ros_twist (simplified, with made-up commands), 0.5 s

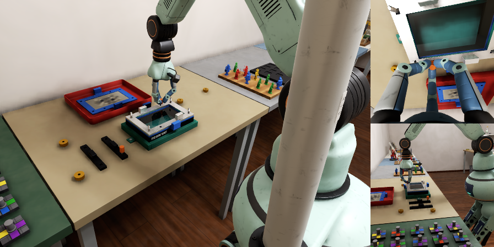R 483 -42 75, -1 0 -100, 62 79 -1, 7, tips 0 -11 146, 11 6 145, -11 6 146. Base. Camera -133 478 509, 57 -61 -55, -69 -72 8

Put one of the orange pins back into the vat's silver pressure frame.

twist: {linear: {x: 0.000, y: 0.000, z: -0.007}, angular: {x: 0.00, y: 0.00, z: 0.00}}
gripper: {position: 0.010}
thumb: {thumb_x: 0.000, thumb_y: 0.000, thumb_z: 0.000}
index: {index_x: 0.000, index_y: 0.000, index_z: 0.000}
middle: {middle_x: 0.000, middle_y: 0.000, middle_z: 0.000}
cmd_vel: {linear: {x: 0.000, y: 0.000}, angular: {z: 0.000}}
